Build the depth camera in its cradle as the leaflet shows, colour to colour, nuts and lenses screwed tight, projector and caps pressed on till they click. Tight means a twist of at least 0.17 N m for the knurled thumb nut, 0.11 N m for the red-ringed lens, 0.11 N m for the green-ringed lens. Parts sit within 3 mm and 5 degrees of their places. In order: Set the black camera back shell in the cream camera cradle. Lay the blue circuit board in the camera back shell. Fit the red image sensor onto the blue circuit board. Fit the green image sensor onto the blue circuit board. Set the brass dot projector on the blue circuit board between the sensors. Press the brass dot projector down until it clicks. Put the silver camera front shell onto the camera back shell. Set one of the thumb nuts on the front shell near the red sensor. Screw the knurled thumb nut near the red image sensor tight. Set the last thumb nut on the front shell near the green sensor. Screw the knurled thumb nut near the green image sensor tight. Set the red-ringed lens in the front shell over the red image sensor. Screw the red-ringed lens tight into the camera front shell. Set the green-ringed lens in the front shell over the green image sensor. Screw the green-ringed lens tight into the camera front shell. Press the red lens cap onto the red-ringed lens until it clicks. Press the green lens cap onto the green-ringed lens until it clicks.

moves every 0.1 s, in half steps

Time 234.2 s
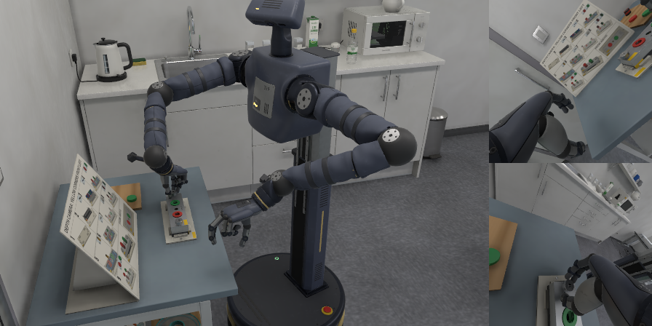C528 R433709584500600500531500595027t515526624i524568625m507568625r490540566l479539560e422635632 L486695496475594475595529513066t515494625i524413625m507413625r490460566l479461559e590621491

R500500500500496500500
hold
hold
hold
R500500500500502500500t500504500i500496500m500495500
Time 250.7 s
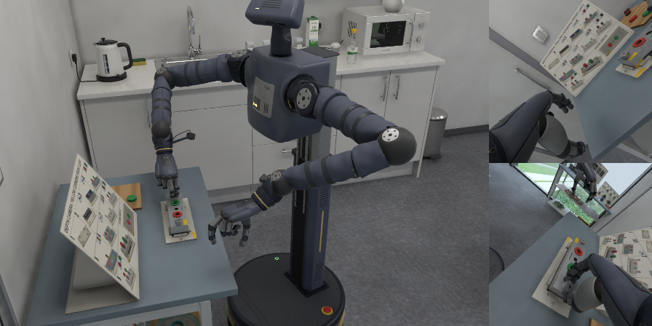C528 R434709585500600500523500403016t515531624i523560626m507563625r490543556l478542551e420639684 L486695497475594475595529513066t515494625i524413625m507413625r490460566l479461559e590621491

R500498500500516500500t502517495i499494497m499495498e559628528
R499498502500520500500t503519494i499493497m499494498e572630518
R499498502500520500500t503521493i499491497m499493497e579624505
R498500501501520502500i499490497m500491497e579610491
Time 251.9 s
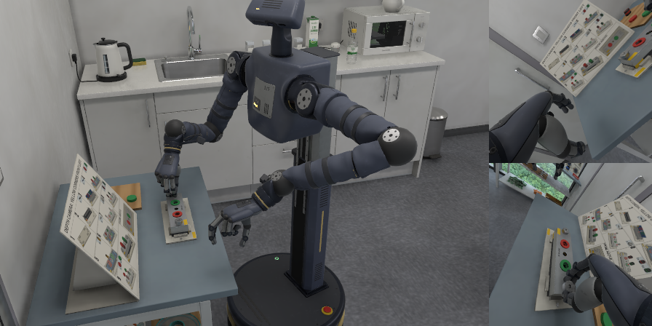C528 R434709585500600500479500402015t515532624i524560625m507563625r490543556l478542551e463693677 L486695496475594475595529513066t515494625i524413625m507413625r490460566l479461559e590621491

Rt502512496
Rt501505498i499497499m500498499e507504494
R500500500502498499500t499500500i500499500m500500499e512506490
Rt500498500i500501500m500501500e513506488
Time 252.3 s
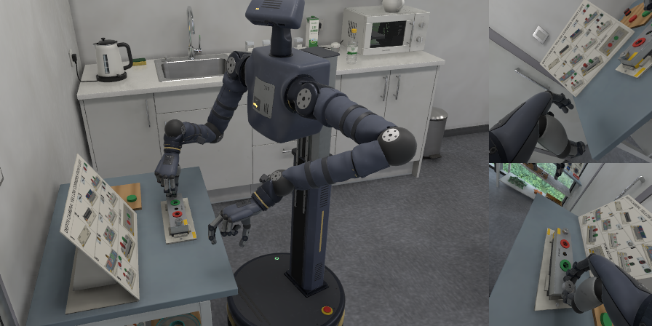C528 R434709585500600500480500402017t515531624i524561626m507564625r490543556l478542551e464693676 L486695496475594475595529513066t515494625i524413625m507413625r490460566l479461559e590621491

R500500500500494500500t500497500i500503500m500503500e512506490
R501500502500480500500t500497500i500504499m500504500e495500497
R499500502500460500500t500497500
R498500501500438500500i500504500m500501500r500498502l500499502
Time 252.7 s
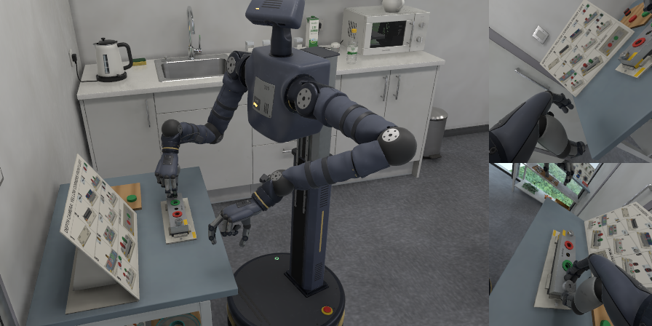C528 R434709586500600500495500400024t515528624i525565625m507568625r490543556l478542551e462693675 L486695497475594475595529513066t515494625i524413625m507413625r490460566l479461559e590621491

R498500499499422498500r500499504l501498503
R496500499499414498500t500499500i499502500r500497505l501498506
R498498501500412500500r500499506l500499503e431458473
R498498501500414500500r500500504
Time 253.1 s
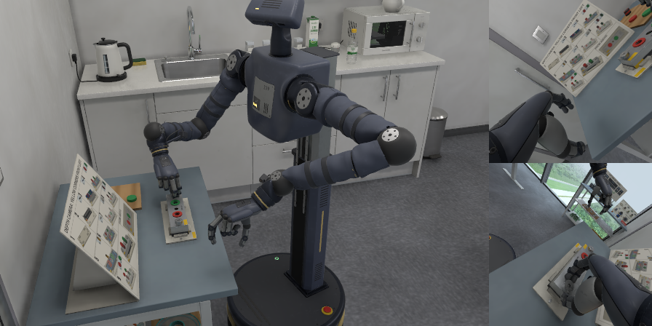C528 R434709586499600500554501416026t515526624i524568625m507568625r490540561l478540556e449685672 L486695497475594475595529513066t515494625i524413625m507413625r490460566l479461559e590621491

R498500501499414498500r500501503l500500502
R499500498499412498500r500500502
R499498496500412500500r500500502e439440449
R499498496500422500500l500500502e436430461
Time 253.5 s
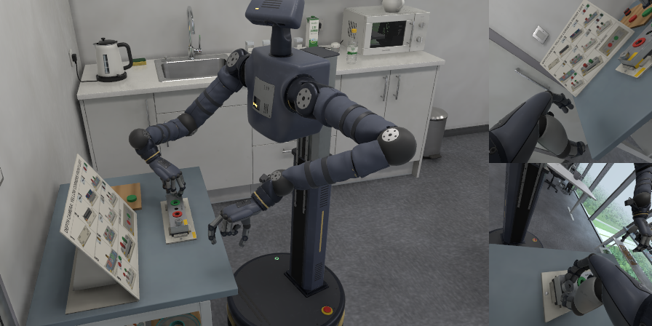C528 R434709585500600500594500465027t515526624i524568625m507568625r490540565l478540558e437676661 L486695497475593475595529513066t515494625i524413625m507413625r490460566l479461559e590621491

R496500501500436500500r500500501e448436467
R498500501500460500500l501500501
R498498501500484500500
hold
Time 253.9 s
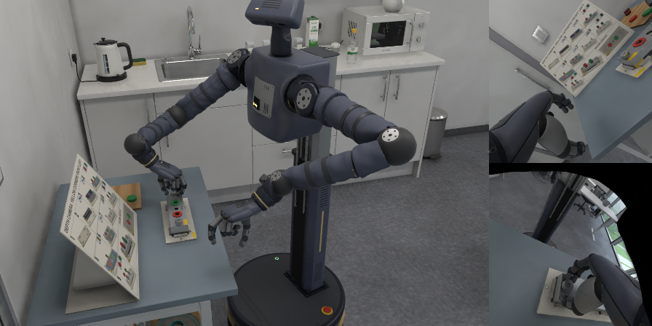C528 R433709585500600500600500497027t515526624i524568625m507568625r490540566l479540559e430667656 L486695496475594475595529513066t515494625i524413625m507413625r490460566l479461559e590621491

Rl500499501
Rm500498500
Rt500504500i500496500m500495500e495494504
R500500500500502500500
R500500500500504500500m499500500e492488507
